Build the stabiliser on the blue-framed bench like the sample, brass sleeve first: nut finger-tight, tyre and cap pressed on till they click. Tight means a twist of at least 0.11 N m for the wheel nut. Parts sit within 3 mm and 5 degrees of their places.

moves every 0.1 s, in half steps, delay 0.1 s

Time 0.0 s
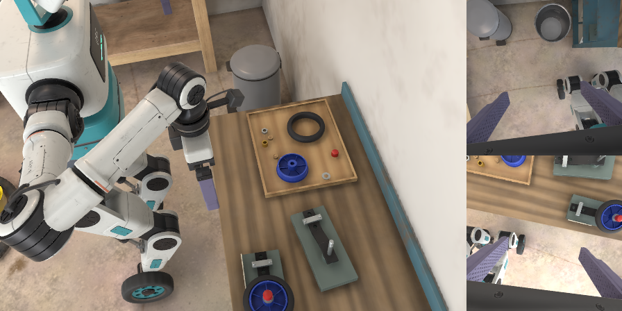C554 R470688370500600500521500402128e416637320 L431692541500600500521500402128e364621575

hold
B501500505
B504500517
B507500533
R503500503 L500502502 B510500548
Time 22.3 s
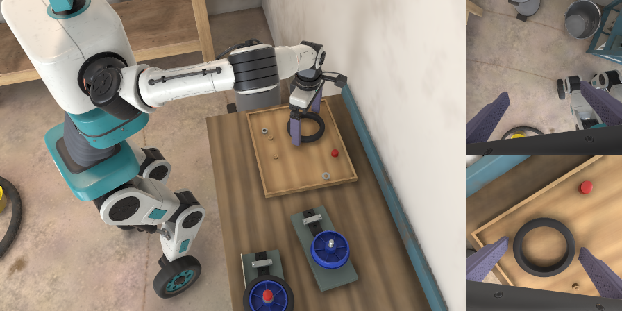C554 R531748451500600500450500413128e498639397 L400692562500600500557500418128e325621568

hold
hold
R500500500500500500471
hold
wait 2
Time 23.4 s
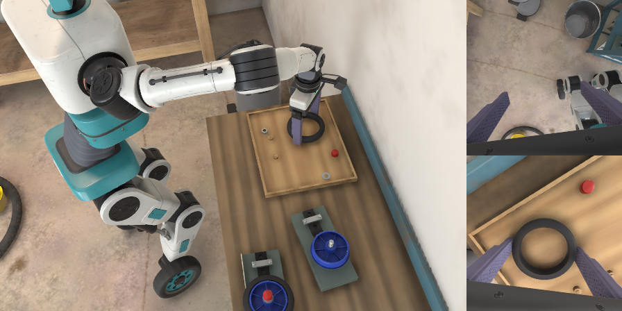C554 R531750451500600500450500413109e499640397 L400692562500600500557500418128e325621568

R500458498
R499434492
R501418480
R500416460
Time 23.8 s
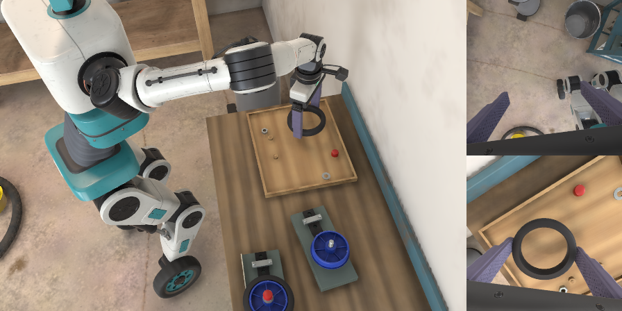C554 R531739449501600500450500413109e497636394 L400693562500600500557500418128e325621568

R501424437
R502440419e468500416
R503458408
R504474402
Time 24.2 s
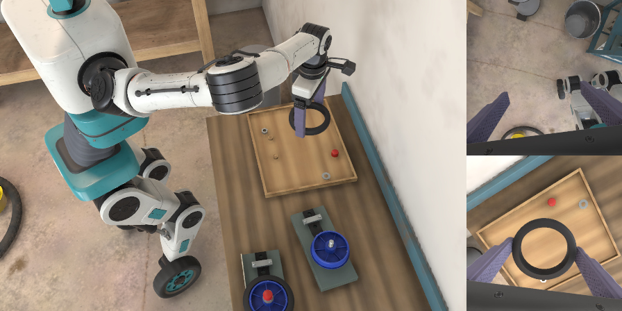C554 R532724435501600501450501413109e490632379 L400693562500600500557500418128e325621568

R503484397
R503492395
R503498395
R503500395
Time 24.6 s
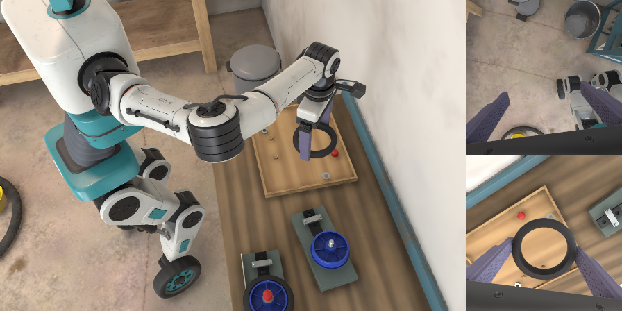C554 R532721410500600501450501413109e479643357 L400692562500600500557500418128e325621568

R503500393
R503502393
R503504395e467626477
R501502395e471592490
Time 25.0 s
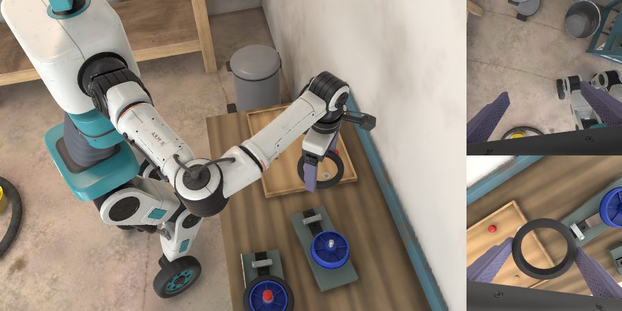C554 R533721391501600502450502413109e472663348 L400692562500600500557500418128e325621568

R500502391496500501500e469556489
R502502391e470522485
R502500391e478506487
R503498397e480498487
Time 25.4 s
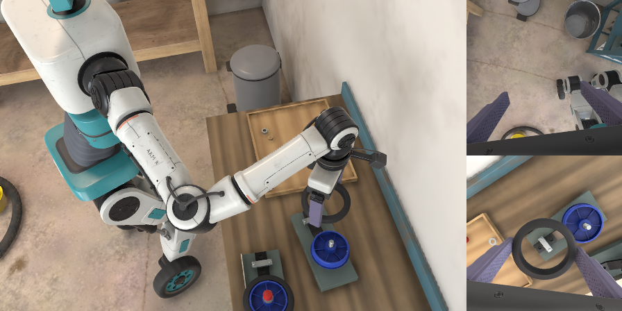C554 R533721368500600501451501413109e466677346 L400692562500600500557500418128e325621568

R503500408e485494490
R502500428
R503498450
R502498474
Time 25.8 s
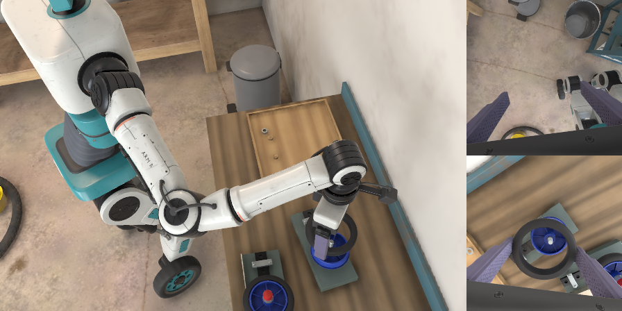C554 R534721351500600501450501413109e463677344 L400692562500600500557500418128e325621568

hold
hold
hold
R500520500
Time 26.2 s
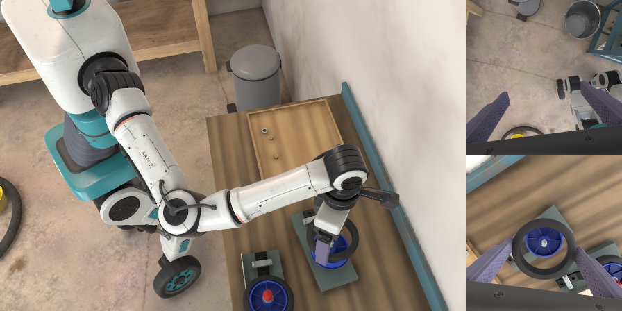C554 R534721349500600500450500413109e463677344 L400692562500600500557500418128e325621568

R500540500
R500546500
R500540500
R500532500
